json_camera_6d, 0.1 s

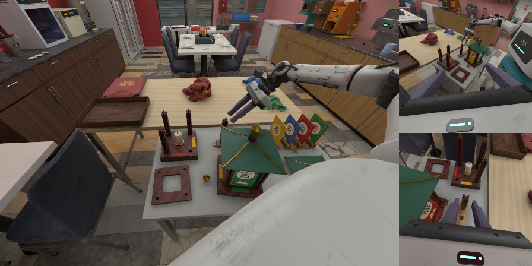R 153 -78 650, -63 58 52, -6 -71 70, 40. L -383 61 183, 73 -6 68, 66 28 -69, 128. Base. Head -32 45. Camera 609, 0 -71 -71
{"right": {"position": [0.153, -0.078, 0.650], "rotation": [-0.776, -0.409, -0.481, -0.063, -0.708, 0.704], "gripper": 0.040}, "left": {"position": [-0.383, 0.061, 0.183], "rotation": [0.150, -0.957, -0.249, 0.663, 0.285, -0.693], "gripper": 0.128}, "base": [0.000, 0.000, 0.000], "head": [-0.557, 0.787]}

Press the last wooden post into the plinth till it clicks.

{"right": {"position": [0.149, -0.075, 0.653], "rotation": [-0.775, -0.409, -0.481, -0.063, -0.708, 0.704], "gripper": 0.040}, "left": {"position": [-0.383, 0.061, 0.183], "rotation": [0.150, -0.957, -0.249, 0.663, 0.285, -0.693], "gripper": 0.128}, "base": [0.000, 0.000, 0.000], "head": [-0.554, 0.787]}
